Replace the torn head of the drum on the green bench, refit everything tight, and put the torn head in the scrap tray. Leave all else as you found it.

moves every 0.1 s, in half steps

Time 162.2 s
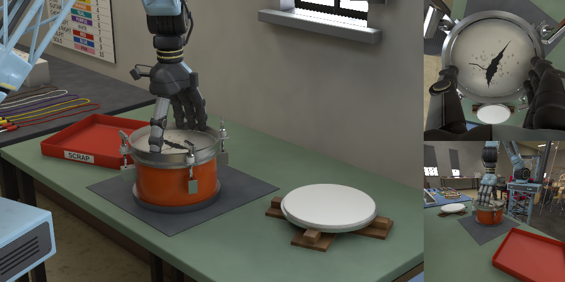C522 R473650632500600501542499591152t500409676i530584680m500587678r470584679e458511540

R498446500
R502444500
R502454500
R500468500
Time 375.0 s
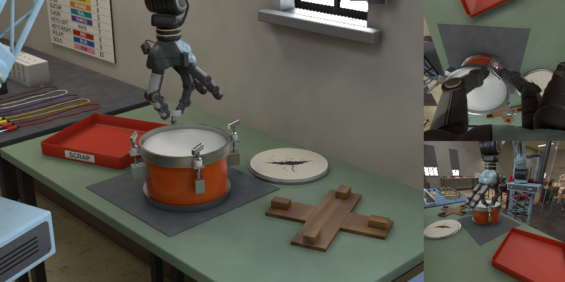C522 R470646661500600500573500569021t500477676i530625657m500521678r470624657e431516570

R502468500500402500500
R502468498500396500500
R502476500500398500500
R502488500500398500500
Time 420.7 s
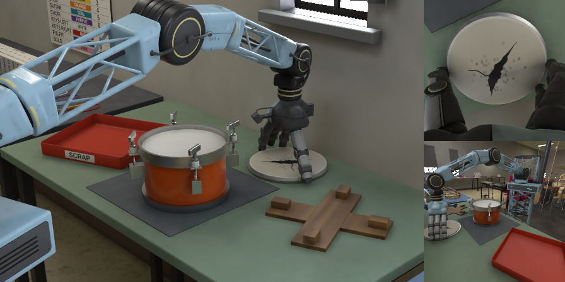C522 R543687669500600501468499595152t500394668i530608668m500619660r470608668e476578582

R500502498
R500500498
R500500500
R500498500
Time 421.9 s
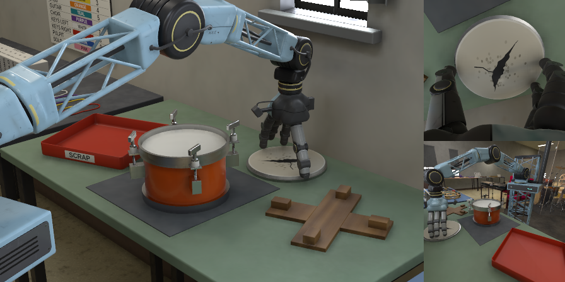C522 R543683668499600502468498595152t500405674i530599672m500619660r470600673e476575581

hold
hold
R500500500498500498500t500489493i500505497m500484510r500504497
R500500500494500499500t500486491i500508495m500488508r500507495
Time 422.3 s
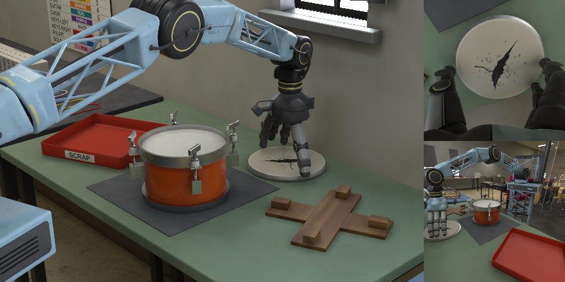C522 R543682668500600502468498595152t500404674i530599672m500616662r470600672e475575582

Rt500483489i500511493m500494503r500510493
R500504500t500485489i500512492m500505496r500512492
R500504500t500486489i500513492m500511493r500513492
R498506502t500490491i500510494r500510494
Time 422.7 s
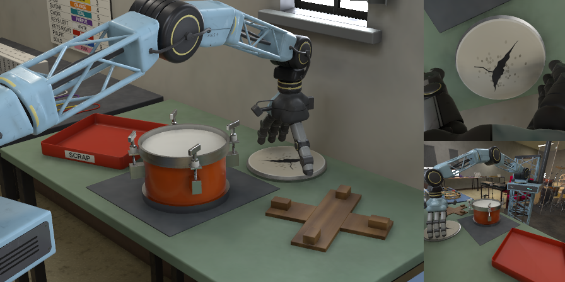C522 R543683669500600500468500595152t500385660i530615662m500615662r470615663e475577583

R499510504
R499512504
R497514505
R497516507
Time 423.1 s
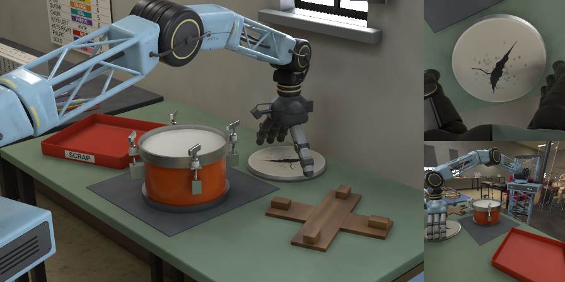C522 R543685670500600499468500595152t500381656i530618660m500618660r470619661e475579584

R497516505
R499514504
R499510504
R498506502
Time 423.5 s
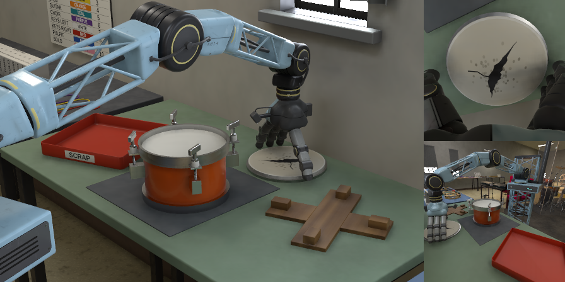C522 R542688671500600499468500595152t500380656i530618660m500618660r470619661e475582584

hold
R500500500
hold
hold
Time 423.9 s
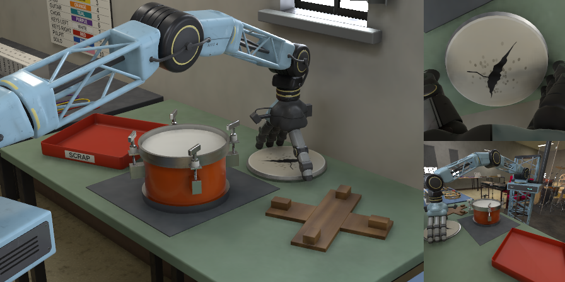C522 R542688671500600499468500595152t500380656i530618660m500618660r470619661e475582585

hold
Rt500506506i500497503r500497503
Rt500508508i500492506r500492506
Rt500512510i500492506r500492506
Rt500512509i500491506r500491506
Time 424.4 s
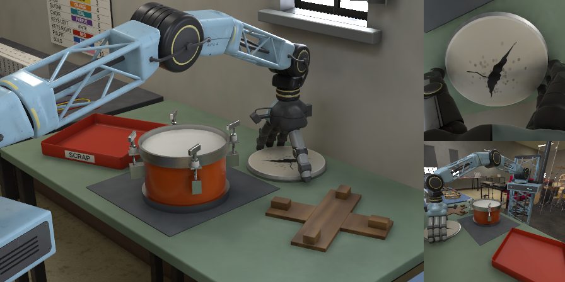C522 R542688671500600500468500595152t500388664i530612666m500618660r470612666e475582585

Rt500512508i500491505r500491505
Rt500513508i500491505r500491505
Rt500513508i500491505r500491505
Rt500513508i500491505r500491505
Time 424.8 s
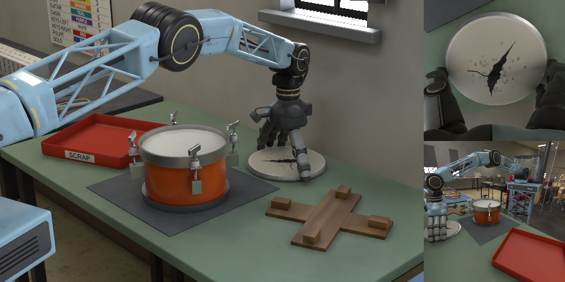C522 R543688671500600499468500595152t500393667i530609667m500618660r470609667e475582585

Rt500513508
Rt500513508
Rt500513508
hold
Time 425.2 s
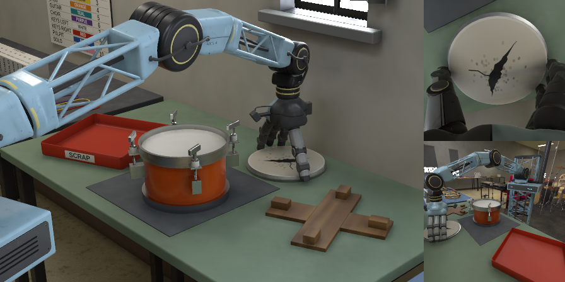C522 R542687671500600499468501595152t500396670i530609667m500618660r470609667e474582585

hold
hold
R500508500
hold
R500506500
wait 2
R500506500
R500504500
R500502500502500500500
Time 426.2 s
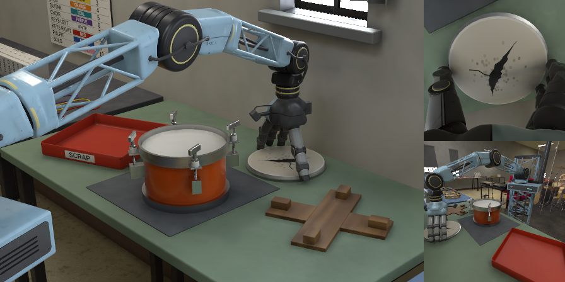C522 R542687671500600498468502595152t500397671i530609667m500618660r470609667e474582585

hold
R500500500
hold
R500498500
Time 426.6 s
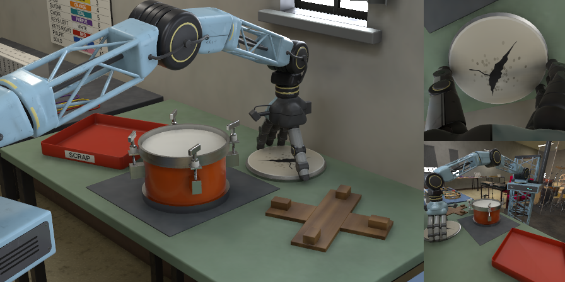C522 R542687671501600498468502595152t500397671i530609667m500618660r470609667e474581585

R500496500
R500492500
R502490500500500500500
R500488500
